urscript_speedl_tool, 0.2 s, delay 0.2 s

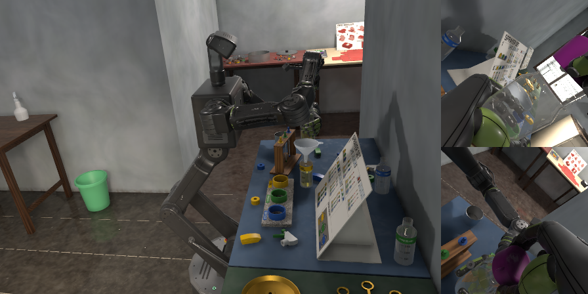R 325 511 1551, 0 100 1, 14 -1 99, 51, tips 15 11 125, 24 77 126, 6 76 126, -10 40 65, -21 39 59. L 297 622 1515, -79 3 -61, -61 -3 79, 26, tips 14 -13 123, 22 -61 127, 4 -47 124, -13 -54 120, -28 -74 109. Base. Camera 1642, -5 41 91, 99 11 0

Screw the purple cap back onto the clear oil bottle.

speedl(in_tool([0.002, 0.001, 0.001, 0.01, 0.00, 0.65]), a=5) # right
rq_move(166) # right
set_thumb([0.000, 0.005, -0.001]) # right
set_index([0.001, -0.021, -0.003]) # right
set_middle([0.002, -0.021, -0.001]) # right
set_ring([0.000, 0.000, -0.008]) # right
set_little([-0.003, 0.003, -0.006]) # right
speedl(in_tool([0.000, 0.000, 0.000, 0.00, 0.00, 0.00]), a=5) # left
rq_move(227) # left
set_thumb([0.000, 0.000, 0.000]) # left
set_index([0.000, 0.000, 0.000]) # left
set_middle([0.000, 0.000, 0.000]) # left
set_ring([0.000, 0.000, 0.000]) # left
set_little([0.000, 0.000, 0.000]) # left
set_base([0.000, 0.000, 0.00])
